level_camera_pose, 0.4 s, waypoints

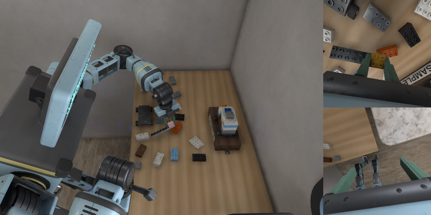R -107 770 295, 0 100 0, -6 0 -100, 110. L 43 998 797, 17 98 -9, 89 -12 44, 31. Base. Camera 1066, 0 74 67, 100 0 0
R473693324500600500494500400110 L511749449517598491589488544031 B500500500

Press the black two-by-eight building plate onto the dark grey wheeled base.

L516752439503597524596490527000
